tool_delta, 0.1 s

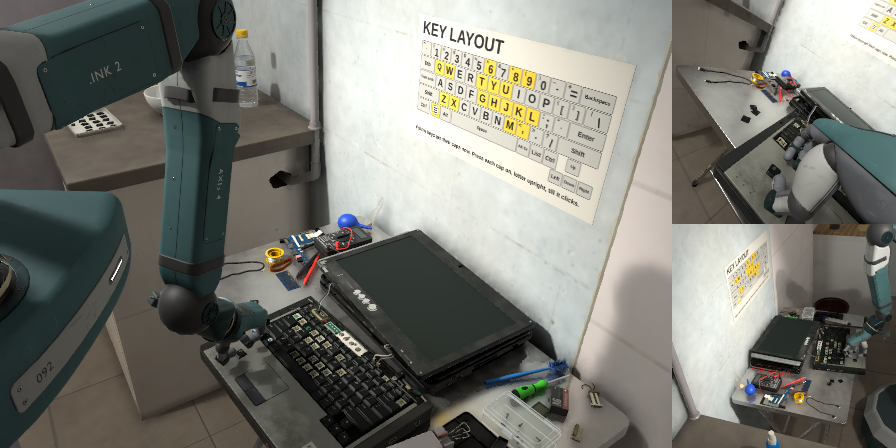R -159 656 687, -13 98 14, 65 -2 76, 14, tips 17 26 106, 17 68 108, 6 43 75. Base. Camera 695, 0 51 86, 100 0 0

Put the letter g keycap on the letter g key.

R501499512500501500501t500500500m500500500 B500500500
